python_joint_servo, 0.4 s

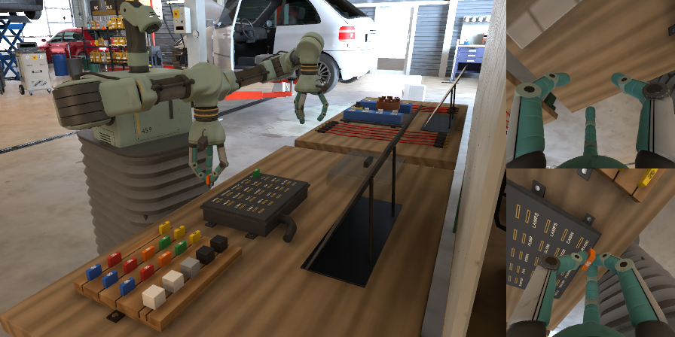R joints 102 24 -88 112 -115 113 37, 419 -61 979, 0 -1 -100, -97 -24 0, 2, tips 0 -12 145, 4 6 144, -5 6 144. L joints 131 78 -109 112 -125 136 -92, 360 441 1041, 0 0 -100, 24 -97 0, 71, tips 0 43 146, 37 -22 146, -37 -22 146. Torso joints 305. Base. Camera 1135 -645 1334, -65 68 -34, 72 69 -1
right.servo_j([1.774, 0.418, -1.535, 1.956, -2.005, 1.975, 0.654])
right.gripper.move(0.002)
right.move_thumb(0.000, -0.012, 0.145)
right.move_index(0.004, 0.006, 0.144)
right.move_middle(-0.005, 0.006, 0.144)
left.servo_j([2.291, 1.364, -1.895, 1.961, -2.184, 2.377, -1.603])
left.gripper.move(0.071)
left.move_thumb(0.000, 0.043, 0.146)
left.move_index(0.037, -0.022, 0.146)
left.move_middle(-0.037, -0.022, 0.146)
torso.move(0.305)
base.move(0.000, 0.000, 0.000)

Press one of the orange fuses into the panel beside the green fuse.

right.servo_j([1.763, 0.102, -1.509, 1.776, -2.015, 1.967, 0.796])
right.gripper.move(0.049)
right.move_thumb(0.000, 0.023, 0.117)
right.move_index(-0.032, -0.019, 0.099)
right.move_middle(0.032, -0.018, 0.099)
left.servo_j([2.292, 1.363, -1.894, 1.962, -2.183, 2.377, -1.601])
left.move_index(0.038, -0.022, 0.146)
left.move_middle(-0.038, -0.022, 0.146)
